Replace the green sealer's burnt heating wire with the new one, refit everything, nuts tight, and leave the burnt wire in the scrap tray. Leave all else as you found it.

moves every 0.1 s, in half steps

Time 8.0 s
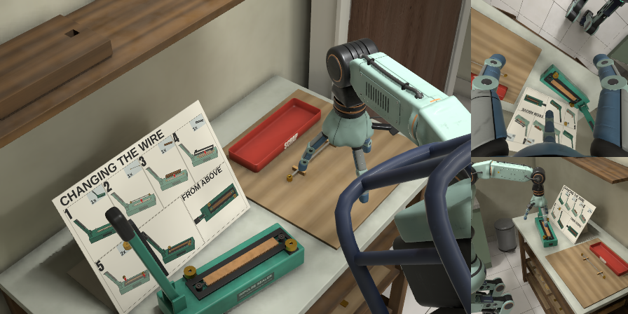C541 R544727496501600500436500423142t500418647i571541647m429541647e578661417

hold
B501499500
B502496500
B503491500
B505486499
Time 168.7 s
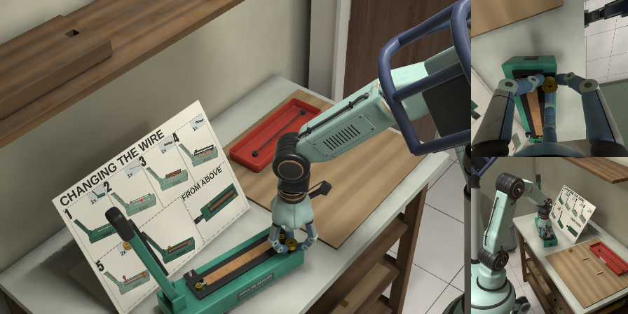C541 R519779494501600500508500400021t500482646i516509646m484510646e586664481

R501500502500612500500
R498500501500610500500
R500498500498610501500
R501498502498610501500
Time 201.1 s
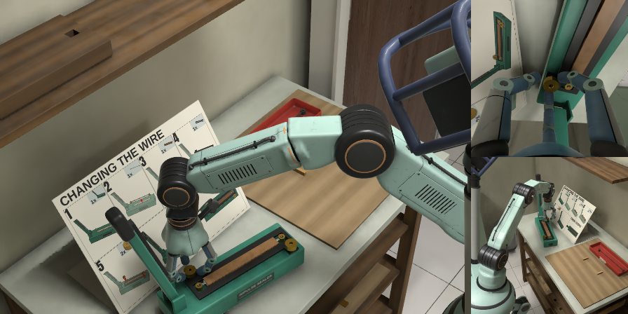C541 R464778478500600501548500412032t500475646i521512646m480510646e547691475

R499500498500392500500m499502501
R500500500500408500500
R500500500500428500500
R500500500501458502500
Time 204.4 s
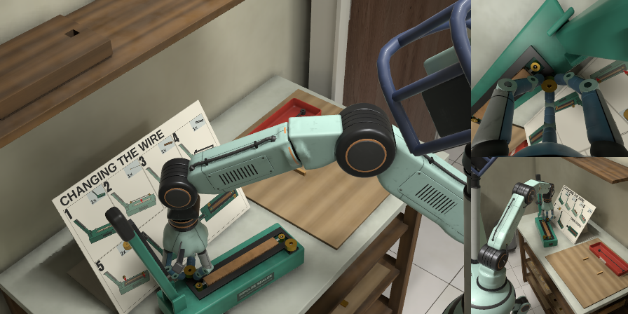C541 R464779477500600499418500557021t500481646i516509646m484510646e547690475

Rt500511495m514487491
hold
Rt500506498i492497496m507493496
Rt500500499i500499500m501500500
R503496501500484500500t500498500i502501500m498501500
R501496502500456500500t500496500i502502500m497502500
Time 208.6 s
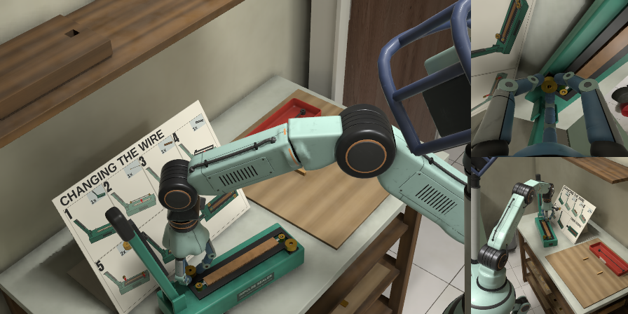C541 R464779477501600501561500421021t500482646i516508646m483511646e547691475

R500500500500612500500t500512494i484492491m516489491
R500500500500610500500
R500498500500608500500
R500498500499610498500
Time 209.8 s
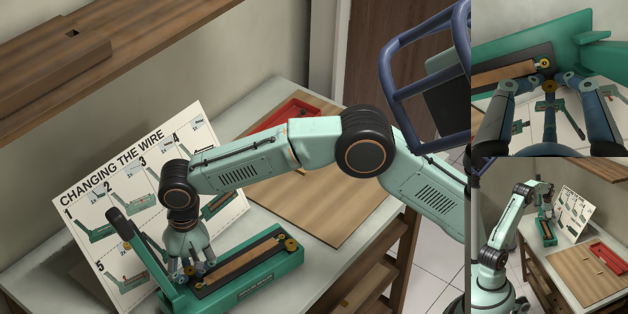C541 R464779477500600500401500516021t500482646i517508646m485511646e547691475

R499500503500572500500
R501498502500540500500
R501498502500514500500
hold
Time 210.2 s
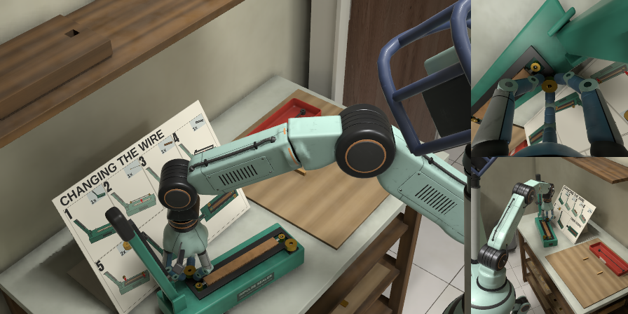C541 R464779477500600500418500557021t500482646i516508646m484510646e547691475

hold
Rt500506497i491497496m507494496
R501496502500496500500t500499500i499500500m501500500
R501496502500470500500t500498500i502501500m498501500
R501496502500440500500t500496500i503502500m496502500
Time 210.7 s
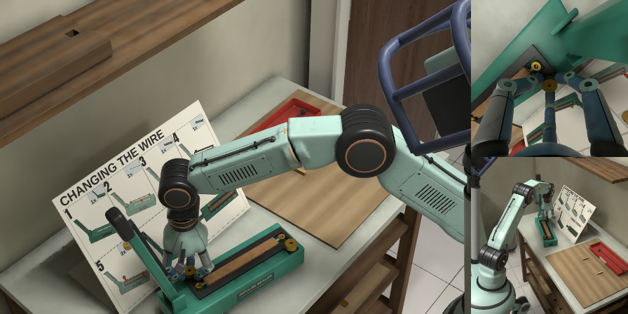C541 R464778477500600500413500549024t500480646i518509647m483511647e547690475

R501498502500414500500
R500500500500398500500m498501500
R500502500500392500500
R500500500501390502500i501501500
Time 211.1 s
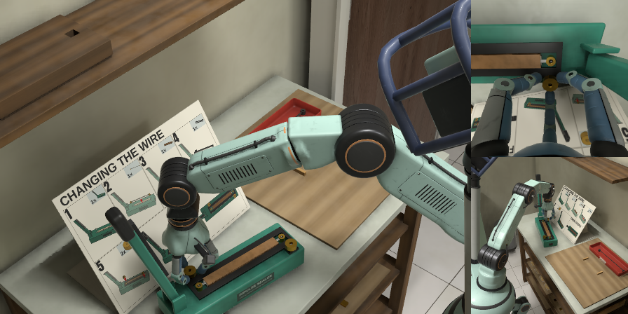C541 R464778477501600499402501480030t500477646i520510647m480512646e547691476

R500500500501390502500m499500500
R499500498500390500500t500499500i501501500
R499500498500390500500i501501500m499500500
R500500500501388502500
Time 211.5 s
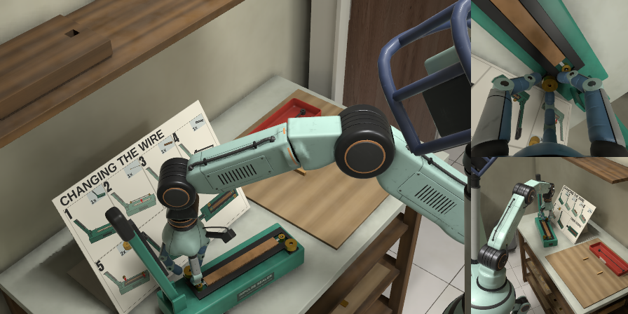C541 R464778477501600499440500420031t500476646i521511647m480512646e547691475

R500500500501390502500i500501500
R500500500503390501500
R500500500503392501500
R500500500500392500500
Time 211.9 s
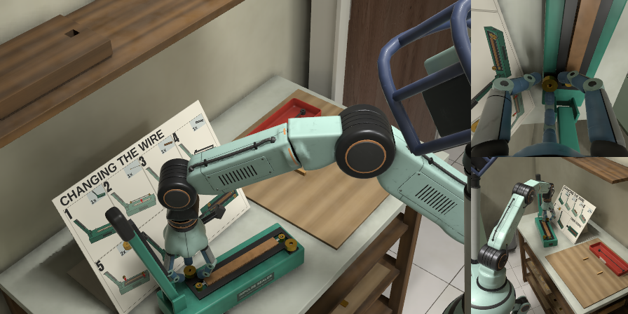C541 R464778477501600501519501402032t500476646i521512647m479512646e547691475

R502500499500388500500
R501502497501390502500m499503501
R500500500501406502500m499501500
R501500502500426500500m499500500
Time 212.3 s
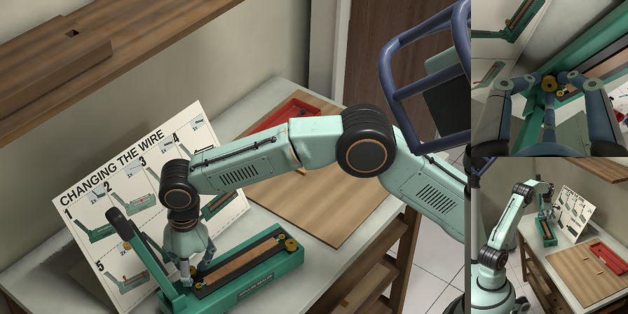C541 R464778477500600501584500445032t500476646i521512647m479512647e547690475

R500500500500458500500
R500500500
R500500500500498500500
hold
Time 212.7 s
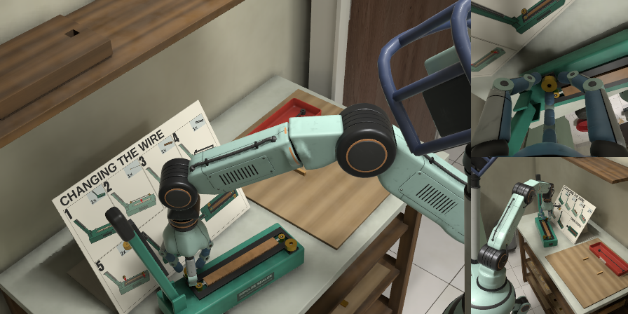C541 R464778477500600500595500469033t500476646i521512647m479512646e547690475

hold
R500502500t500504500i496498500m504498500
R500504500
Rt500504500i496498500m504498500
R500500500500506500500t500504500i496497500m504498500
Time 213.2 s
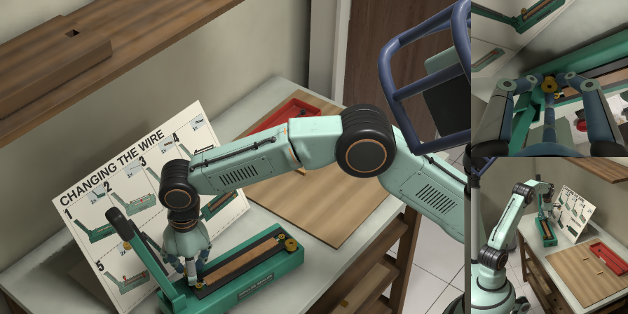C541 R464779477500600500595500469026t500479646i518510647m482511647e547690475

R500500500500530500500t500499500i496497500m499500500
R500500500500558500500t500502499i496498498m503498498
R500500500500584500500t500507497i490496495m510494495
R500500500499600498500t500512495i485492491m516491492
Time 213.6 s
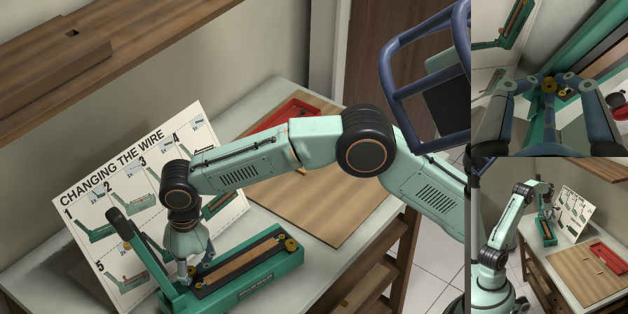C541 R464779477500600501569501427022t500481646i516508646m483511646e547690475

R500500500499608498500t500512495i484492491m516490492
R500500500499610498500
R500500500500610500500
R500500500500612500500
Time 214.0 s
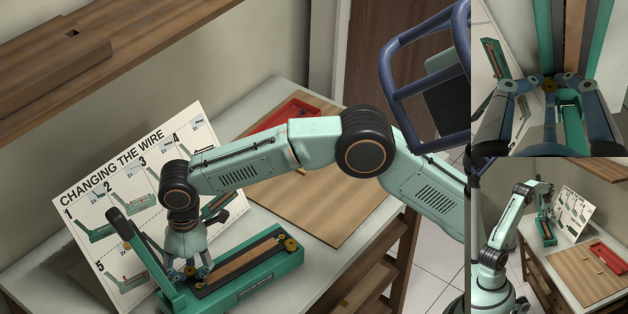C541 R464779477500600500493500400021t500482646i516508646m484511646e547691475

R500498500499612498500m514489492
R498500501499610498500
R498500501500608500500
R500498500500610500500
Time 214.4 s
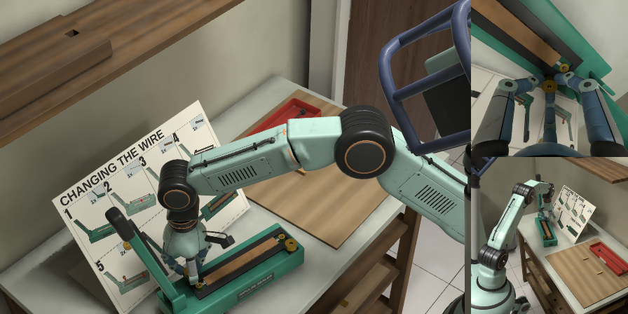C541 R464779477501600500422501438021t500482646i516508646m484511646e547691475

R498500501498612501500
R499500503497610499500
R501498502499610498500
R501500502500608500500
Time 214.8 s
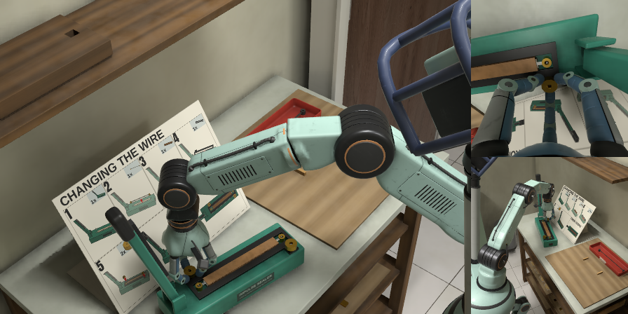C541 R464779477501600499401501515021t500482646i516508646m484510646e547691475

R501500502500592500500
R501500502500574500500i483494491
R501500502500542500500
hold
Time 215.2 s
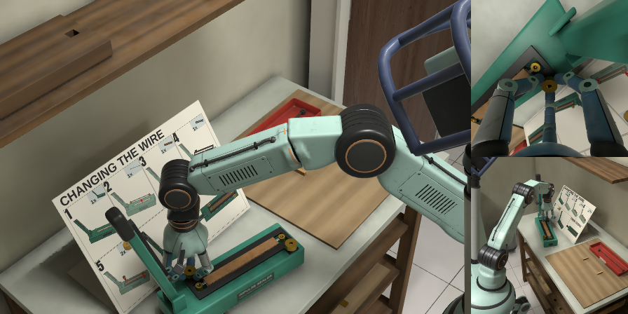C541 R464779477500600500418500557021t500482646i516508646m484510646e547690475

hold
R501496502500500500500t500508496i487495494m510492494
R501494502500496500500t500503499i496498498m504497498
R501496502500470500500t500499500i501501500m499501500
R501496502500440500500t500497500i502502500m497502500
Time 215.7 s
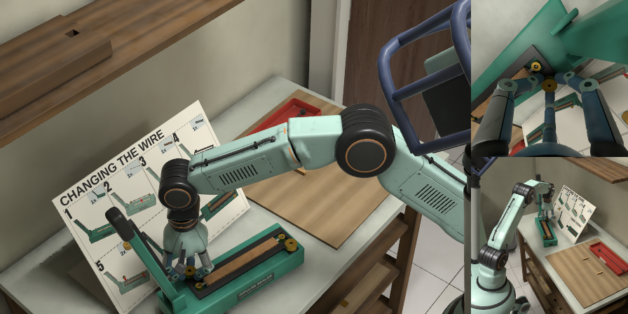C541 R464779477500600500413500550023t500480646i518509647m483510646e547690475

R501498502500414500500t500497500i503501500m497502500
R500500500500398500500
R500500500500394500500i501500499
R500500500501390502500t500499500i501501500
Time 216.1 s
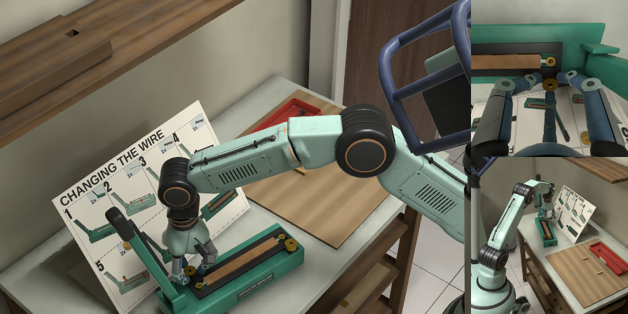C541 R464778477501600499402500481029t500478646i520510646m481512646e547691476

R500500500501388502500t500499500i501502500m499500500
R499500498502392499500t500498500
R499500498502390499500m499500500
R500500500501388502500
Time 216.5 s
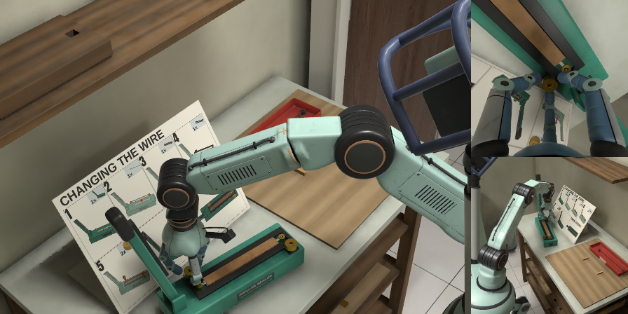C541 R464778477501600500448501414032t500476646i521512647m480512646e547691475

R500500500501390502500
R500500500500390500500m499500500
R500500500500390500500
R500500500501392502500
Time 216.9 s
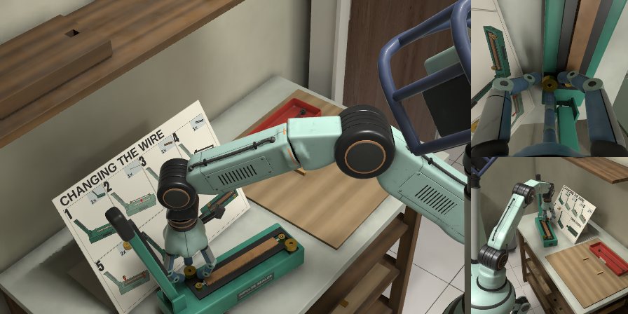C541 R464778478501600500529500404032t500475646i521512647m479510646e547691475

R502500499501390502500
R501502497503392501500m499503501
R500500500502406499500
R500500500500426500500
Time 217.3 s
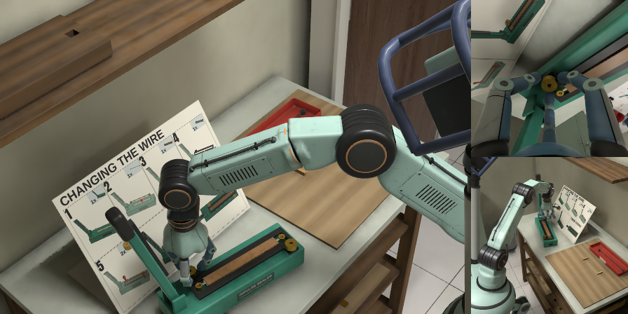C541 R464778477500600501588500452033t500475646i521512647m479512647e547690475

R500500500500456500500
hold
hold
hold
R500502500t500504500i496498500m504497500
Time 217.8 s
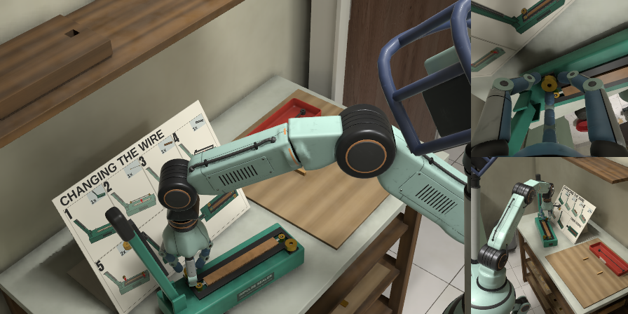C541 R464778477500600501595500469033t500475646i521512647m478513647e547690475

R500504500
R500504500t500504500i496498500m505497500
R500502500500506500500t500504500i496498500m505498500
R500500500500530500500t500499500i499500500m501500500
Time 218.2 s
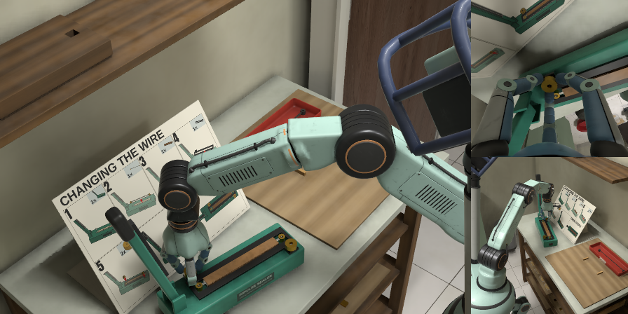C541 R464779477500600501595500468024t500480647i517510647m482510647e547691475

R500500500500558500500t500504498i493496497m507496497
R500502500500584500500t500509496i487493493m512492493
R500500500500602500500t500513494i484491491m516490490
R500500500500610500500
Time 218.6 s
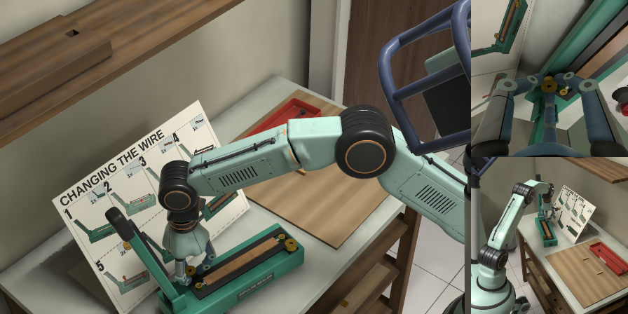C541 R464779477500600501561501421021t500481646i516508646m484510646e547691475

R500500500498610501500t500511495
R501498502497610499500m514490492
R501498502499608498500t500509496i487495493m511490493
R500498500499612498500t500510495i485494492m513490492
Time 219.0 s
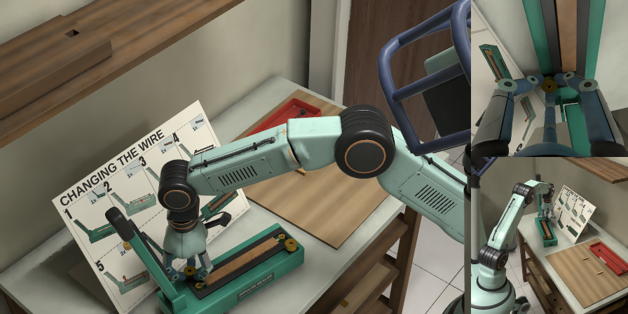C541 R464779477501600500483500401021t500481646i516508646m485510646e547691475

R500498500499612498500t500511495i484493492m514489492
R501500502499610498500i485493492
R501498502500610500500
R501498502500610500500
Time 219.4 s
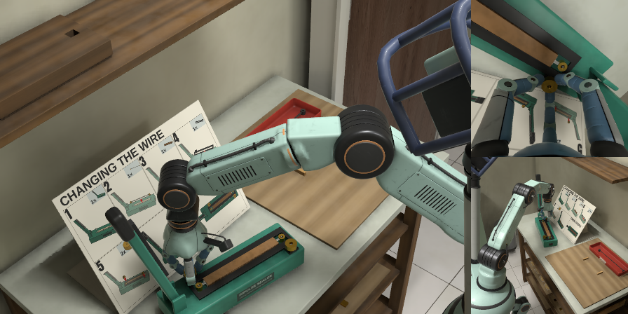C541 R464779477501600500416500446021t500482645i516509646m484510646e547691475

R501498502500612500500
R501498502497612499500
R501498502497608499500
R501498502500594500500
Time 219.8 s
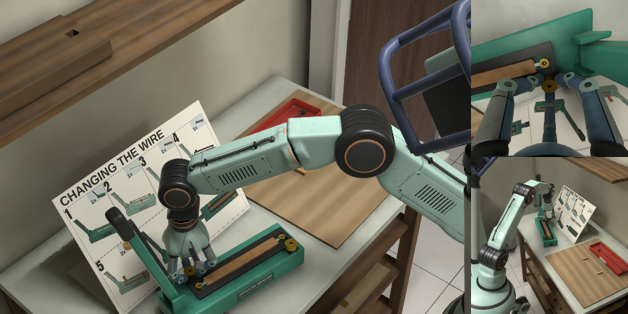C541 R464779477500600499403500525021t500482645i516509646m484510646e547691476

R501498502500572500500
R501498502500542500500
R501498502500514500500
hold
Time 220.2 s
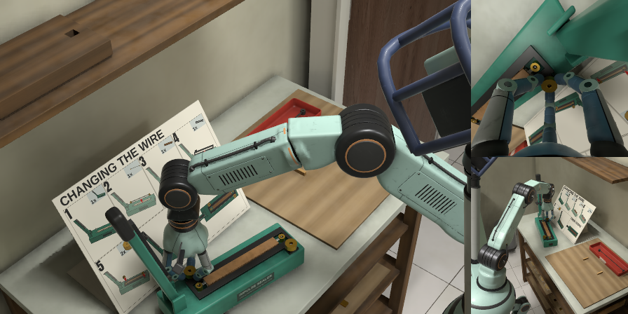C541 R464779477500600499418500557021t500481646i516509646m485510646e547690476

hold
R500496500t500506497i492497496m507495496
R500494500500494500500t500501500i499500500m501500500
R501494502500470500500t500498500i502501500m498501500
R501494502500442500500t500497500i503502500m497502500
